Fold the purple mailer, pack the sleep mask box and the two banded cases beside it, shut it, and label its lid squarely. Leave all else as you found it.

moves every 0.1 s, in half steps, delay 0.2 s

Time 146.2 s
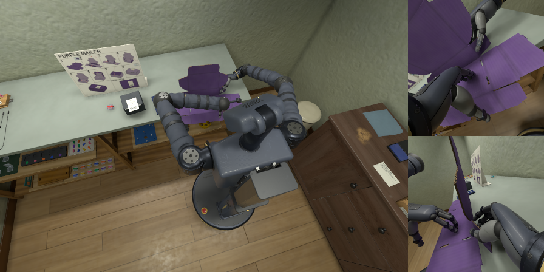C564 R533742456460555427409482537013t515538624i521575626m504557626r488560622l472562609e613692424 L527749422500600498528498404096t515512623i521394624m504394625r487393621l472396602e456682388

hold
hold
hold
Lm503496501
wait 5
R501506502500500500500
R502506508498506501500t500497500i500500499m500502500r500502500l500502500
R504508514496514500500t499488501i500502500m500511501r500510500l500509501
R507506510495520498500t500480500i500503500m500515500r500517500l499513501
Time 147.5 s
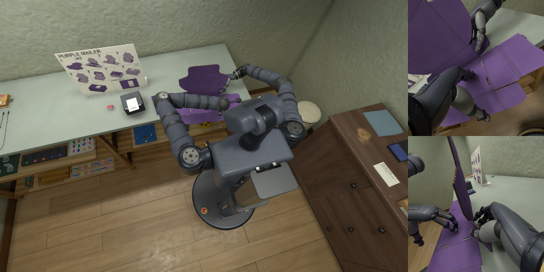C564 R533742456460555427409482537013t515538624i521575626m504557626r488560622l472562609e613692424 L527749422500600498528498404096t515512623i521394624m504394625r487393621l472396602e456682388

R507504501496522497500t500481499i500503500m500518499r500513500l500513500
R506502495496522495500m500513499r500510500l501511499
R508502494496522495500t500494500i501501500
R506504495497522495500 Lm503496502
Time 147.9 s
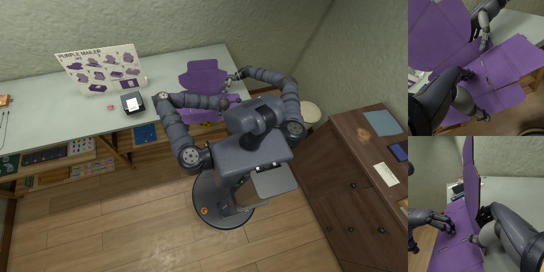C564 R533743457451554431414485549040t515520625i520579625m504571626r488575622l472575610e620691423 L527749422500600498528498404096t515512623i521394624m504393625r487393621l472396602e456682388

R506504495497524495500i501498500
R506502495496524495500
R506504493494522496500i500496500
R506504493494522496500i500495500 Lm503496501
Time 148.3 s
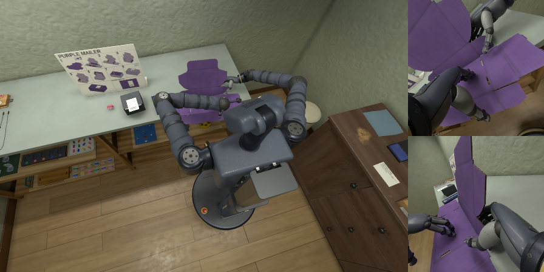C564 R534743455442554440424489564052t515514625i521583625m504579625r488579622l473582609e630687420 L527748422500600498528498404096t515512623i521394624m504394626r487393621l472396602e456682388

R504504494496522495500i500494500
R503502492496522495500i500493500
R501504493494520496500 Lm503496500
R501504497496514497500i500493499
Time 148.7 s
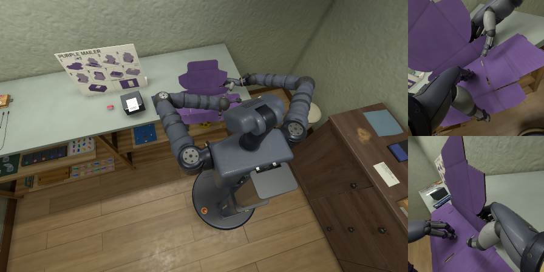C564 R535742454434554448436494576052t515514625i521583626m504579625r488579622l473582609e638684417 L527748422500600499528499404096t515512623i521394624m504394626r487393621l472396602e456682388

Ri500493499
Ri500493499
hold
Ri500493500
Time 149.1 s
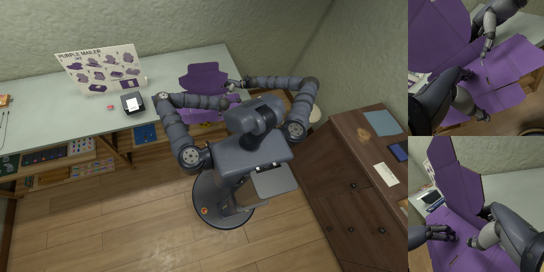C564 R535742452430555455444497583051t515514625i521580625m504579625r488579622l473582609e641683415 L527749422500600498528498404096t515512623i521394624m504393625r487393621l472396602e456682388

hold
hold
hold
hold
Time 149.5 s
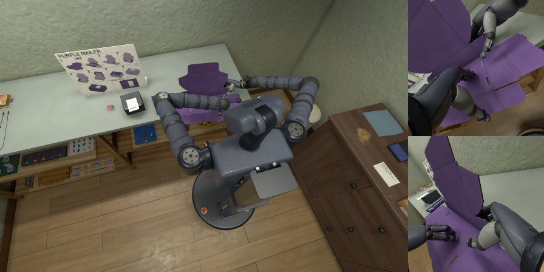C564 R535742452430555455444497583050t515514625i521579626m504579625r488579622l473582609e641683415 L527749422500600498528498404096t515512623i521394624m504393625r487393621l472396602e456682388

hold
Ri499494499
hold
hold
Ri500495499
hold
hold
Lm503497502
Ri500496500
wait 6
Lm503496501
hold
hold
Ri500496500
hold
hold
hold
hold
Lm503496500
hold
Ri501496499
hold
Ri500497499
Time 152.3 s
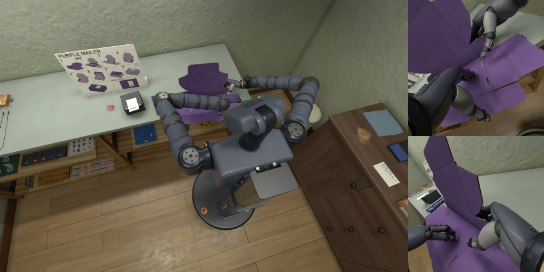C564 R535742452430555455444497583050t515514625i521579626m504579625r488579622l473582609e641683415 L527749422500600498528498404096t515512623i521394624m504393625r487393621l472396602e456682388

Lm503497502
hold
hold
Ri500496500
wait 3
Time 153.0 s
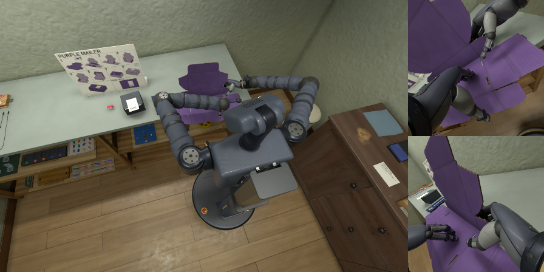C564 R535742452430555454444497583050t515514625i521579625m504579625r488579622l473582609e641683415 L527749422500600498528498404096t515512623i521394624m504393625r487393621l472396602e456682388

hold
Ri499496500
hold
hold
Ri500496500
hold
hold
hold
Lm502497502
hold
hold
hold
hold
Lm503497501
hold
Ri500495500
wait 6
Ri500496499
hold
hold
hold
hold
hold
Lm504497501
hold
hold
hold
hold
hold
Ri500495500
hold
hold
hold
hold
Lm503497500
hold
Lm503497501
hold
hold
hold
Lm503497502
hold
Ri500496500 L500526500
Lm503497502
hold
hold
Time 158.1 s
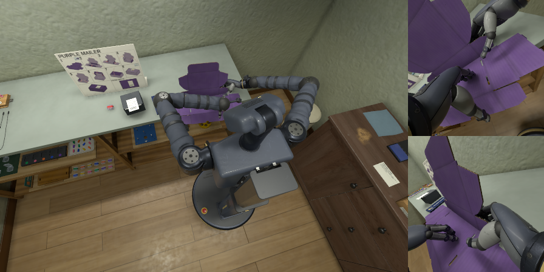C564 R535742452430555455444497583050t515514625i521579626m504579625r488579622l473582609e641683415 L527749422500600498528498404096t515512623i521394624m504393625r487393621l472396602e456682388

hold
Ri500496499
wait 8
Ri500495500 Lm503498502
hold
hold
hold
hold
Lm503498501
hold
hold
Ri499496500
hold
hold
hold
hold
R502504504500496500500t500494500i500502500m500506500r500506500l500506500
R504504503503492496500t500486500i500512500m500515500r500515500l499513498
R504502500510486493500t500482500i501520500m500518500r500518500l499515496
R505500497515482490500i501518499l500510496
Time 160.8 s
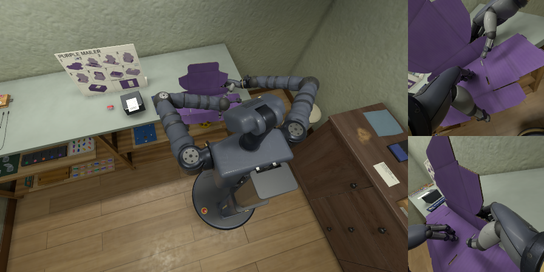C564 R535742452431555454442496582056t515511625i520582626m504583625r488583622l473586610e641683415 L527749422500600499528499404096t515512623i521394624m504393625r487393621l472396602e456682388

R504498498519480489500i501512498 L498528501492502497500
R504498498522480490500 L499530498495502498500
R504500498523480491500 L499534498500504500500
R505500497521480492500i501499500 L499536498504504500500m504498501
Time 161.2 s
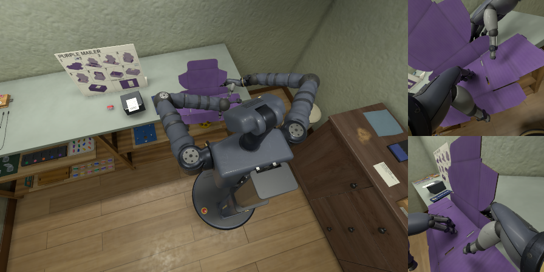C564 R537742451441566453432491573091t515495625i521604624m504598625r488598622l473597606e639679416 L527749422499600501528501404096t515512623i521394624m504394625r487393621l472396602e456683388

R505498496522478490500i501497501 L500536496507502501500
R503498496524476486500i501495502 L500538496510502502500
R505500496524476486500i500494502 L501536497510502502500
R506500493524476486500i500493502 L501536497510502502500m503501502e511516504
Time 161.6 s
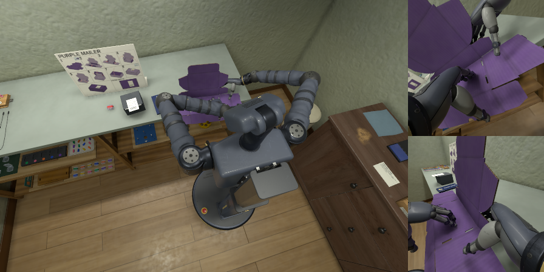C564 R539742450453577457421485559092t515495625i521605624m504598625r488599622l473597606e638675417 L527751422496599513527514405096t515512623i521394624m504392625r487393621l472396602e458685389

R506502493525476488500i501492502 L499534498511504504500
R506504493523478491500i501491502 L499532498510502502500i500501500m502505502
R505506496513486494500i501491502 L500526500503502501500i500502501m501507503
Ri501490502 Lm501509503
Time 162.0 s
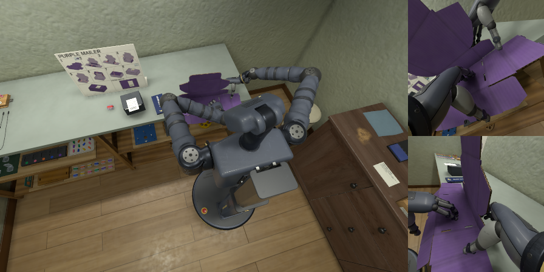C564 R540742449467588466411483541091t515495625i521604624m504598625r488599622l473597606e636670417 L527754421492595529526530408096t515512623i521392623m506388624r487393621l472396602e462688390

Li500504501m501510503
R503506501500498500500i501491501 Li500504502m500511503
Ri501491501 Li500505502m500513503
R502504499i501491501 L498518501m500514503
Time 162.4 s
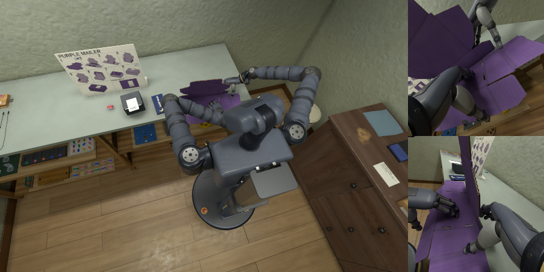C564 R541742449470590468409483537089t515495625i521601625m504598625r488599622l473598606e636668417 L528755421491594532525533409096t515512623i521392623m505387625r487393621l472396602e463689390

Li500505502m500515503
Li500505502m500515503
Lm500516502
Ri501494502 Lm500517502
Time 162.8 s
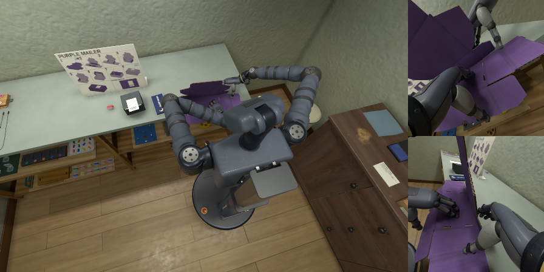C564 R541742449470590469409482536088t515495625i521597625m504598625r488599622l473598606e636668417 L528755422491594532525533409096t515512623i520393624m505389625r487393621l472396602e463689390

Li501505501m500518502
Li501505502m500518503
Lm500519503
Ri501495501 Lm500520503
hold
Lm500521502
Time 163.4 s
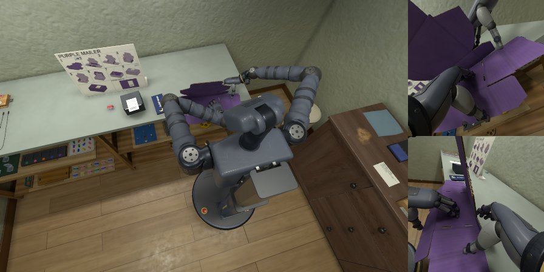C564 R541742449470590469409482536088t515495625i521597626m504598625r488599622l473598606e636668417 L528755422491594532525533409096t515512623i521394624m504389624r487393621l472396602e463689390

Ri501496501 Lm500522502
Li502505501
Ri500496500 Lm500523502
Li502504501
Li501505502m500523502
Ri500497501 Li501504501m500524502
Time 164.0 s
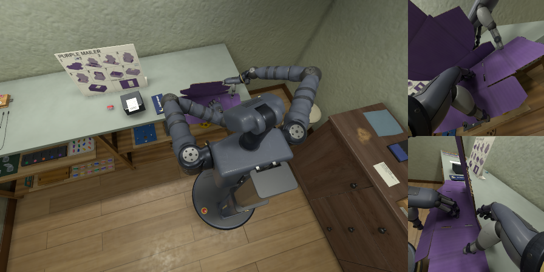C564 R541742449470590469409482536088t515495625i521597626m504598625r488599622l473598606e636668417 L527755422491594532525534409096t515512623i521395624m504391624r487393621l472396602e463689390

Lm499524503
Lm499525503
Ri501496501 Li501506501
Li501507502m500526502
Li501508502m500526502
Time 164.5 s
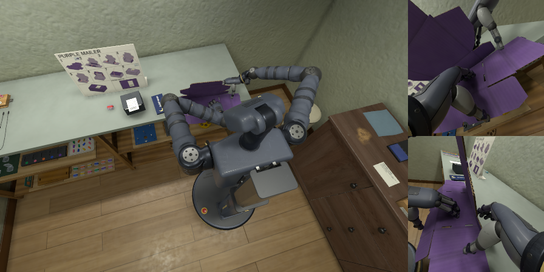C564 R541742449470590468409482537088t515495625i521599626m504598625r488599622l473598606e636668417 L528755422491594533525534409096t515512623i521396624m504391625r487393621l472396602e463689390

Li500509503
R500504500 Li500511503m500526502
Li500512503m500526502
hold
Ri500496500 Lm500526501
hold
hold
Li500510502
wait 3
Ri500496501
Li499510502
Ri500496502
hold
hold
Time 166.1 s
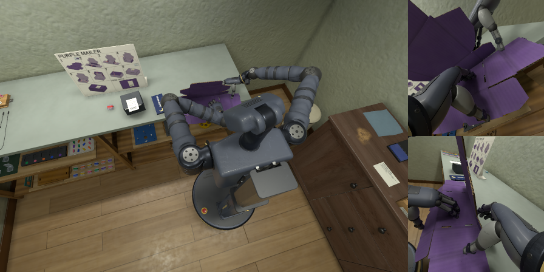C564 R541742449470590468409482537088t515495625i521598625m504598625r488599622l473598606e636669417 L527754423491594533525534409096t515512623i521399625m504394625r487393621l472396602e463689390

Ri501496501
hold
Lm500524501
R499502498503496496500i501497500 L498526492493500499500
R502502495512488492500 L498532490503500501500
R500504491522482490500 L497534488511500504500
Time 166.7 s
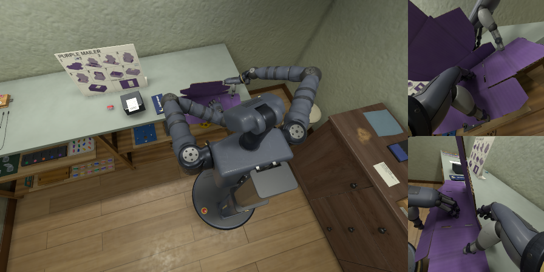C564 R541742449470590469409482536088t515495625i521598626m504598625r488599622l473598606e636669417 L528754423491594533525535410096t515512623i521399625m504394625r487393621l472396602e463689390

R499504489525480488500 L498536487512500506500
R499504489526478490500i500496501 L498534490508500503500e510534498
R498508492526478490500 L498530492503500501500m500521501e497536493
R498508492524480491500 L497526493i500510502e491530491
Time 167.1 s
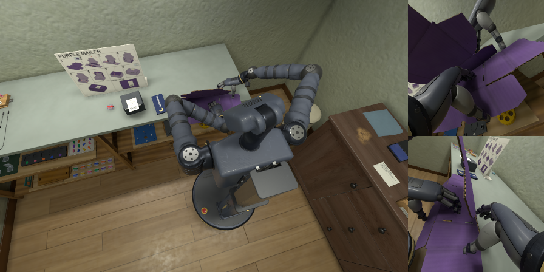C564 R542742447480596480404484522089t515495625i521599625m504598625r488599622l473598606e634665417 L527756422487587547523548416096t515512623i521399625m504396625r487393621l472396602e467692391

R499508494519484493500i501496501 Lm500520501e490518494
R500510496514486493500
R500510496513486494500 Lm500520502
R499512494510488493500 Lm500519502
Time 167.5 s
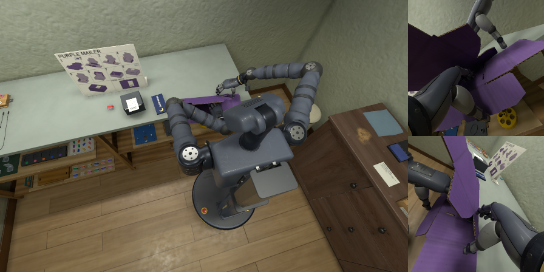C564 R542743446486599495401487507088t515495625i520599625m504598625r488599622l473598606e633661417 L527757422487586550523552418096t515512623i521398625m504395625r487393621l472396602e467697390

hold
Ri503495501
Ri504495501 Lt500498499m500519501
Lt500498500
